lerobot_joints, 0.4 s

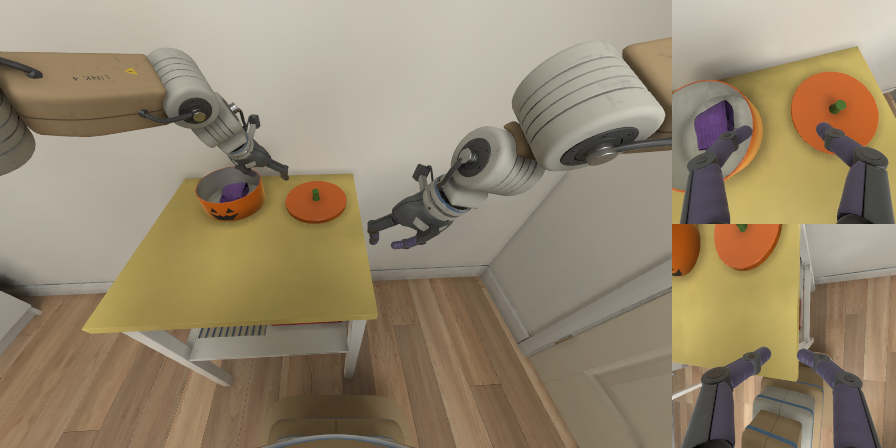R joints 125 27 -109 121 -54 3 -82, 405 -98 131, 27 33 -91, 2 -94 -33, 30, tips 0 -23 146, 0 23 146. L joints 115 15 -119 69 -51 2 -131, 640 181 126, 55 -10 -83, -17 -98 0, 75, tips 0 46 146, 0 -46 147. Torso joints 371. Base. Head 0 46. Camera 118 0 480, 69 0 -72, 0 -100 0
{"right_j1.pos": 125.1, "right_j2.pos": 26.8, "right_j3.pos": -109.4, "right_j4.pos": 120.7, "right_j5.pos": -53.6, "right_j6.pos": 3.3, "right_j7.pos": -81.6, "right_grip.pos": 24, "right_thumb_x.pos": 0.0, "right_thumb_y.pos": -23.5, "right_thumb_z.pos": 146.4, "right_index_x.pos": 0.0, "right_index_y.pos": 23.1, "right_index_z.pos": 146.5, "left_j1.pos": 114.6, "left_j2.pos": 14.8, "left_j3.pos": -118.9, "left_j4.pos": 68.7, "left_j5.pos": -50.9, "left_j6.pos": 2.0, "left_j7.pos": -131.4, "left_grip.pos": 59, "left_thumb_x.pos": 0.0, "left_thumb_y.pos": 46.0, "left_thumb_z.pos": 145.9, "left_index_x.pos": 0.0, "left_index_y.pos": -45.5, "left_index_z.pos": 146.6, "t1.pos": 370.6, "forward.pos": 0.0, "left.pos": 0.0, "turn_left.pos": 0.0, "pan.pos": 0.0, "tilt.pos": 45.9}

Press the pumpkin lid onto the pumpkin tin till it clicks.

{"right_j1.pos": 125.1, "right_j2.pos": 26.8, "right_j3.pos": -109.4, "right_j4.pos": 120.7, "right_j5.pos": -53.6, "right_j6.pos": 3.2, "right_j7.pos": -81.6, "right_grip.pos": 24, "right_thumb_x.pos": 0.0, "right_thumb_y.pos": -24.2, "right_thumb_z.pos": 145.7, "right_index_x.pos": 0.0, "right_index_y.pos": 23.7, "right_index_z.pos": 146.5, "left_j1.pos": 112.7, "left_j2.pos": 6.9, "left_j3.pos": -117.5, "left_j4.pos": 65.4, "left_j5.pos": -46.7, "left_j6.pos": 0.8, "left_j7.pos": -133.5, "left_grip.pos": 60, "left_thumb_x.pos": 0.0, "left_thumb_y.pos": 46.3, "left_thumb_z.pos": 146.4, "left_index_x.pos": 0.0, "left_index_y.pos": -46.3, "left_index_z.pos": 146.9, "t1.pos": 370.6, "forward.pos": 0.0, "left.pos": 0.0, "turn_left.pos": 0.0, "pan.pos": 0.0, "tilt.pos": 45.8}
